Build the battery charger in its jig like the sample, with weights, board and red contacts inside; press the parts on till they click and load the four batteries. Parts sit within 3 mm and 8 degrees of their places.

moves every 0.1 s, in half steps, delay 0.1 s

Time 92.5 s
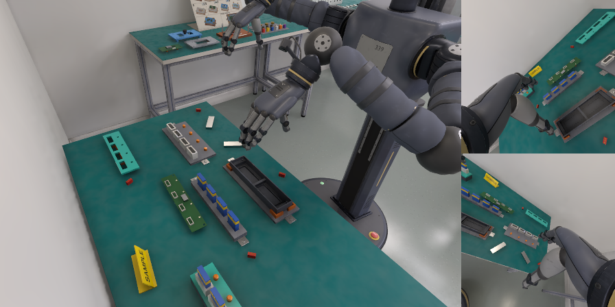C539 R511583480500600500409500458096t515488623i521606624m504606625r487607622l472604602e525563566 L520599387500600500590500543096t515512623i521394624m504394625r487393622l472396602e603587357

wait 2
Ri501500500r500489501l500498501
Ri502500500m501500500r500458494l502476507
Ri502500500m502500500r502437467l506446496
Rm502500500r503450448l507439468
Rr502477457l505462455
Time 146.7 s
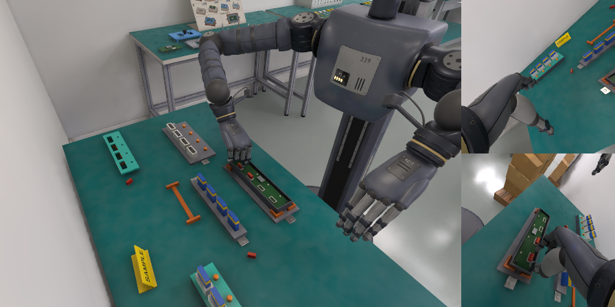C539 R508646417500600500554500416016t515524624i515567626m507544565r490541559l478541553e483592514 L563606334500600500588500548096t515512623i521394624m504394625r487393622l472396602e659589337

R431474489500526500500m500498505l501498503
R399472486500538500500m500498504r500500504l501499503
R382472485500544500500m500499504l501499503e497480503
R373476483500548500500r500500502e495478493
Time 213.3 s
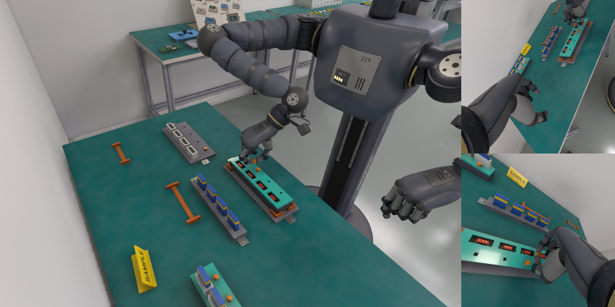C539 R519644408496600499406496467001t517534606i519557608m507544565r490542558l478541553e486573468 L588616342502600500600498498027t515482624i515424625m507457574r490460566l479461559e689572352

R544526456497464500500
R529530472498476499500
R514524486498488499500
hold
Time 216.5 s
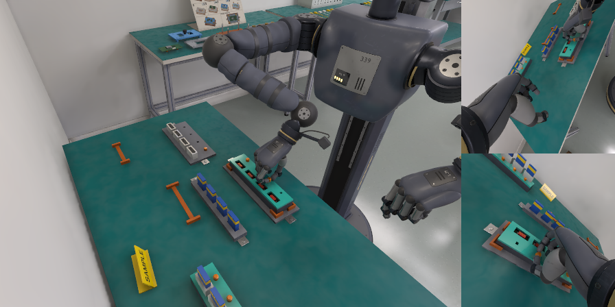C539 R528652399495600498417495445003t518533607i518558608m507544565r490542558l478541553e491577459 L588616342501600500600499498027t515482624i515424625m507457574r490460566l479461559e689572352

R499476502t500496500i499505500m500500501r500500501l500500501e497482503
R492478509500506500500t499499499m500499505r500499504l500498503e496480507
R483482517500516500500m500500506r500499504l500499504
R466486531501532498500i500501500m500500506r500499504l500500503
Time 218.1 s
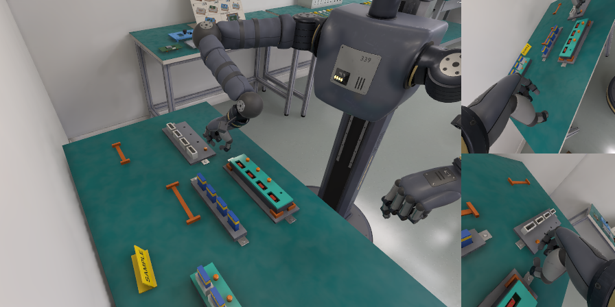C539 R488650436500600500423500563009t518530606i518564608m507544574r490540566l479539560e480577488 L588616342501600500600499498027t515482624i515424625m507457574r490460566l479461559e689572352

R454522543500542500500
R469522528500528500500
R480524517500518500500
R491524508
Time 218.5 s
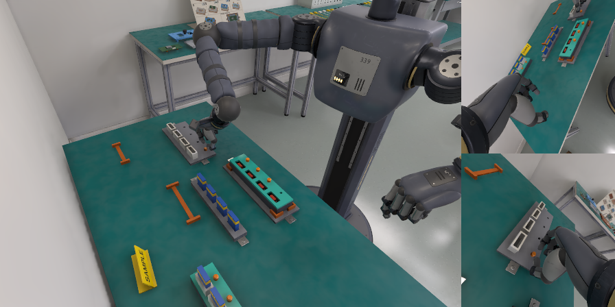C539 R479655444500600500443500582009t518530606i518564608m507544574r490540566l479539560e480579495 L588616342501600500600499498027t515482624i515424625m507457574r490460566l479461559e689573352

R497524503
R500520500
R501516498
R500510500
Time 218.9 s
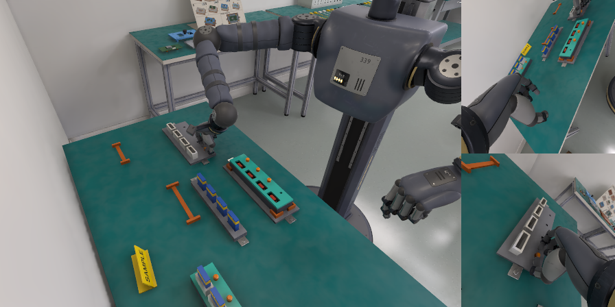C539 R478660445500600500445500583009t518530606i518564608m507544574r490540566l479539560e480582495 L588616342501600500600499498027t515482624i515424625m507457574r490460566l479461559e689573352

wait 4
Ri500501500
hold
Ri499501501
hold
hold
Rt500505500i501495500
hold
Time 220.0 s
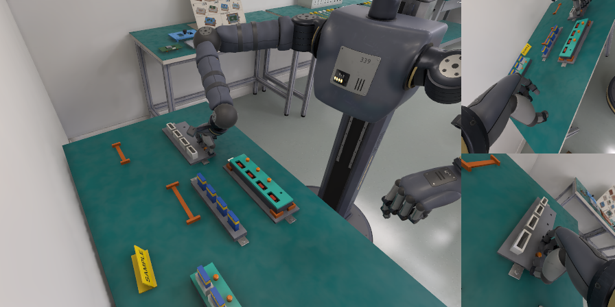C539 R478660445500600500445500583009t518530606i518564608m507544574r490540566l479539560e480583495 L588616342501600500600499498027t515482624i515424625m507457574r490460566l479461559e689573352

Ri501495500
Ri500495500
Rt500496500i500495500
Rt500497500i500499500
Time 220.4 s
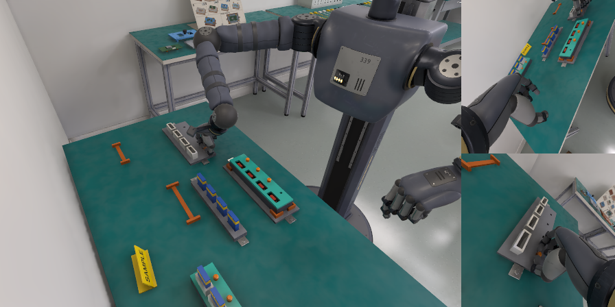C539 R478661445500600500445500583002t517534606i518559608m507544574r490540566l479539560e480583495 L588616342501600500600499498027t515482624i515424625m507457574r490460566l479461559e689573352

Rt500501499i500499499m500500499r500500499l500500499
Ri500499498m500500497r500500497l500500497
R501498498t500504499i500497499l501500497
R500492500m500500497r500500497
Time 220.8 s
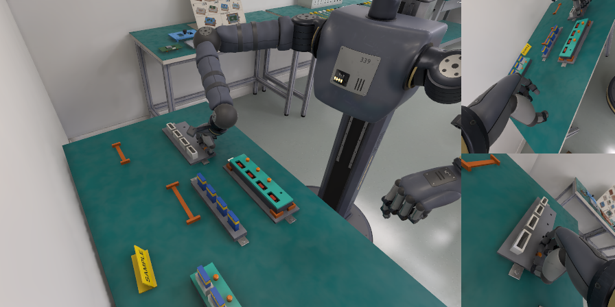C539 R478661445500600500445500583002t517533606i519557607m507544573r490540565l479539559e480583495 L588616342501600500600499498027t515482624i515424625m507457574r490460566l479461559e689573352

R500486500m500500497r500500497l501501497
R500480500t501503499i501496498m500500497
R507476495500496500500m500500497r500501497
R514470486500490500500t500503499m500500497l500501498
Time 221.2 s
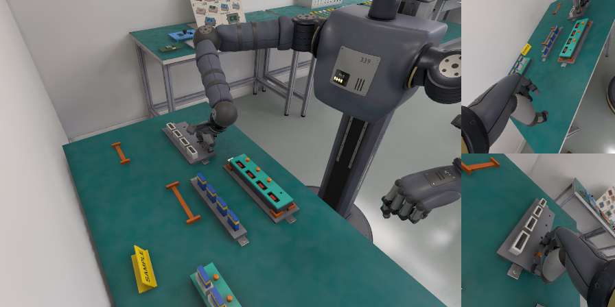C539 R478658445500600500445500583001t518534606i518557608m507544569r490540561l479540555e480582496 L588616342501600500600499498027t515482624i515424625m507457574r490460566l479461559e689573352

R530466470500478500500
R549466450502462501500e503480456
R562466438502450501500r500501499e507462435
R569466430502444501500e513450425 Le502498501
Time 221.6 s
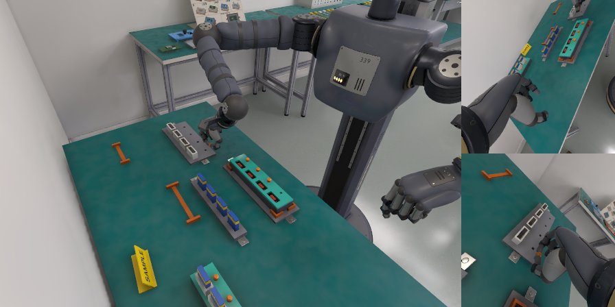C539 R485651438500600500431499572001t518534606i519557608m507544566r490541559l479541553e480578491 L588616342502600500600498498027t515482624i515424625m507457574r490460566l479461559e689573352

R573474428502444501500e517464423
R573484428502444501500e519484430
R571488427499442502500e525486430
R573492428499442502500e527488434
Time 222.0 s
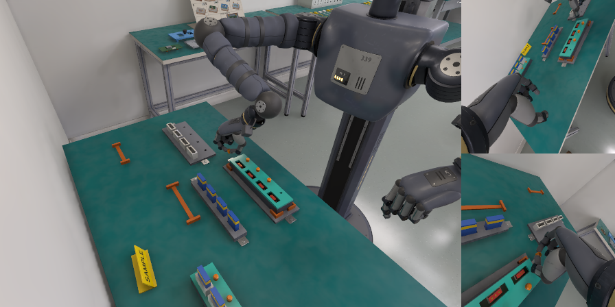C539 R501645422498600501407498537001t518534606i519557608m507544566r490541558l479541553e484571474 L588616342502600500600498498027t515482624i515424625m507457574r490460566l479461559e689572352

R573492428499444502500e530490436
R575498429500444500500e533492439
R573498428499442502500e528496448
R570498428499442502500e530508452
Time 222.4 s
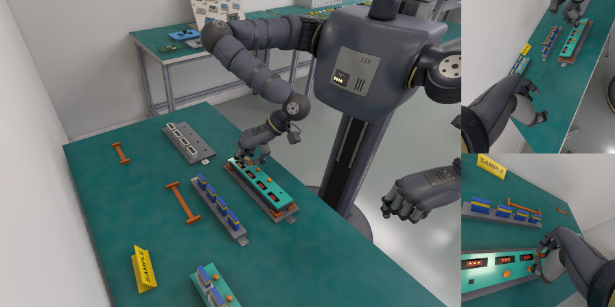C539 R517644407496600500400496494001t518534606i519557608m507544566r490541558l479541553e490568460 L588616342501600500600499498027t515482624i515424625m507457574r490460566l479461559e689573352

R566506433499446502500e529510456
R559518442497454500500e528510461
R544526456498464499500
R529530472498476499500
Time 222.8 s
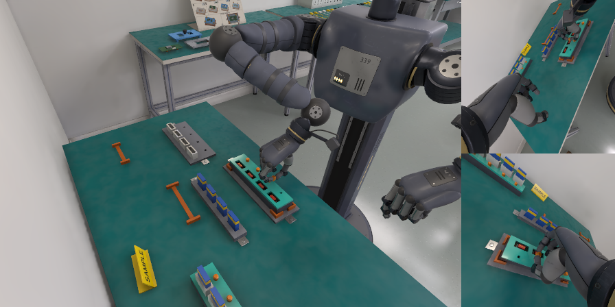C539 R532645392495600498411495455001t518534606i519557608m507544566r490541558l479541553e497569450 L588616342501600500600499498027t515482624i515424625m507457574r490460566l479461559e689573352

R514524486498488499500
R504512495
hold
hold
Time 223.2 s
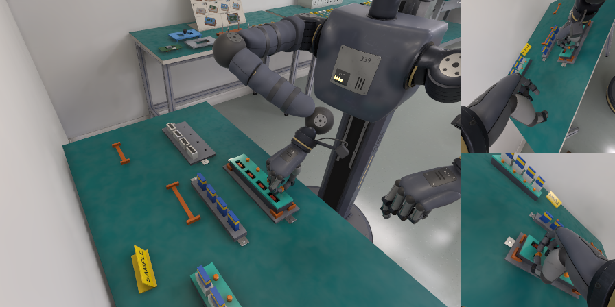C539 R536650388496600497417495445001t518534606i519557608m507544566r490541558l479541553e499572447 L588617342502600500600498498027t515482624i515424625m507457574r490460566l479461559e689572352

hold
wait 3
R500502500
R500506500
R500510500
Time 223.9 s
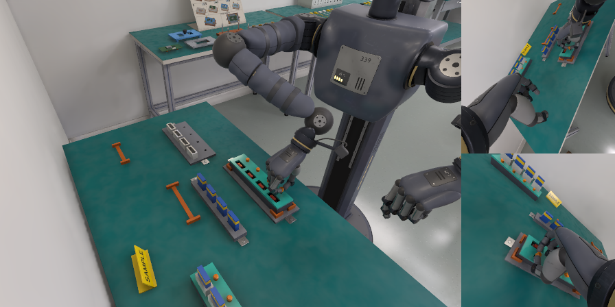C539 R536651388496600497417495445001t518534606i519557608m507544566r490541558l479541553e499573447 L588616342501600500600499498027t515482624i515424625m507457574r490460566l479461559e689572352

R500510500
R501506498
R501504498
R500502500
